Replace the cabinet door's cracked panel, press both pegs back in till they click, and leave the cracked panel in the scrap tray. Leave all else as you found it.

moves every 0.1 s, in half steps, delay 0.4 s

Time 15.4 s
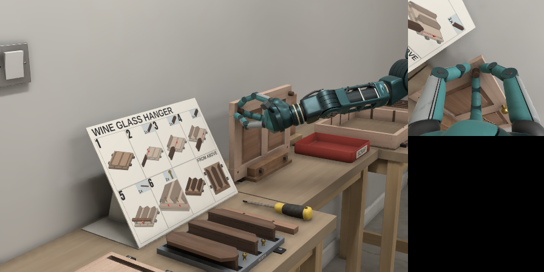C515 R527587634418500557550450571022t500478653i516509652m484509652e645563632

Rt500503499i499499499m502499499
Rt500515494i486492491m518490491
Rt500526486i474485479m531482478
Rt500533480i466481469m537478468
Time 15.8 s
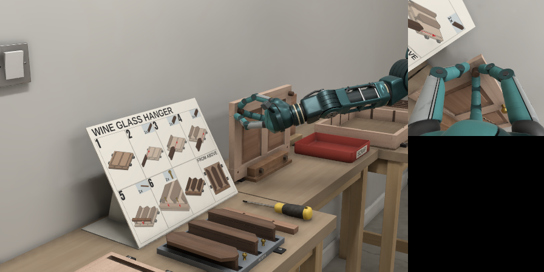C515 R528587634418500558550450571019t500477653i512507653m486508653e645563632

Ri467481470m536479468
Ri468482471
R501500503i468482472
hold
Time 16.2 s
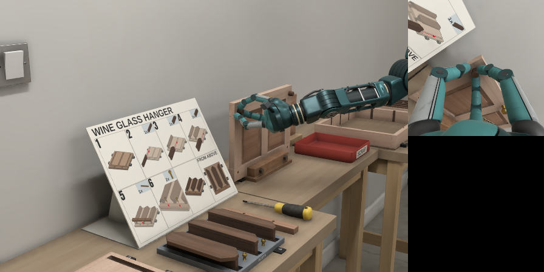C515 R527587634418500557550450571015t500479653i509505651m487507652e645563632

hold
R509500496
R518500489
R527500477t500522486i467481470
R536500470i467481469
R539502472499502497500
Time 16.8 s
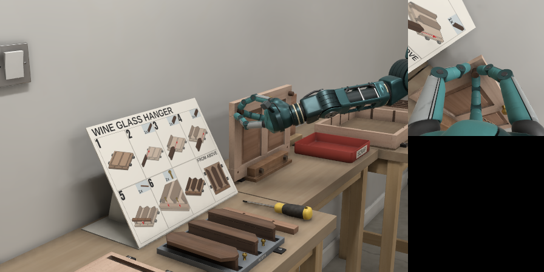C515 R527587634418500557549450571014t500479653i509505651m488507652e645563632

R534504485496502495500
R530510501491500488500t500517490i472484477m531483475
R529516514488500481500t500514493i476487482m527485480
R537522519483500477500i475487482m528485480
